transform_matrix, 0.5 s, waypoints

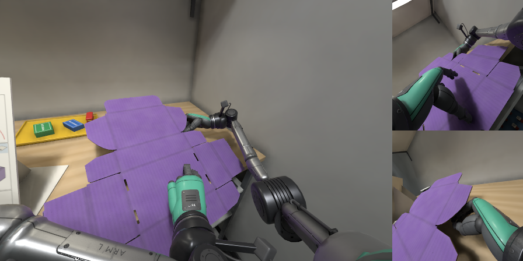R 664 -220 47, -25 84 -48, 91 38 18, 0, tips 15 43 124, 24 51 125, 6 50 125, -10 42 60, -22 40 54. L 417 -165 20, 50 -16 -85, -81 25 -53, 96, tips 16 13 123, 23 -106 124, 6 -106 126, -10 -40 66, -21 -39 59. Base. Head -26 17. Camera 212 -41 365, 74 -42 -52, -42 -90 12
right matrix: -0.330 0.909 -0.253 0.664 0.393 0.376 0.839 -0.220 0.858 0.178 -0.481 0.047; gripper: 0.000; thumb: 0.015 0.043 0.124; index: 0.024 0.051 0.125; middle: 0.006 0.050 0.125; ring: -0.010 0.042 0.060; little: -0.022 0.040 0.054
left matrix: -0.299 -0.811 0.502 0.417 -0.954 0.253 -0.161 -0.165 0.004 -0.527 -0.850 0.020; gripper: 0.096; thumb: 0.016 0.013 0.123; index: 0.023 -0.106 0.124; middle: 0.006 -0.106 0.126; ring: -0.010 -0.040 0.066; little: -0.021 -0.039 0.059
base: 0.000 0.000 0.000
head: -0.454 0.299

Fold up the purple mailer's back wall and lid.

right matrix: -0.382 0.879 -0.285 0.659 0.249 0.395 0.884 -0.201 0.890 0.267 -0.370 0.048; thumb: 0.015 0.045 0.123; index: 0.024 0.049 0.125; middle: 0.006 0.049 0.124; ring: -0.011 0.042 0.060; little: -0.021 0.041 0.054
left matrix: -0.306 -0.915 0.264 0.410 -0.952 0.295 -0.084 -0.164 -0.001 -0.277 -0.961 0.019; thumb: 0.015 0.013 0.123; index: 0.023 -0.106 0.125; middle: 0.006 -0.107 0.126
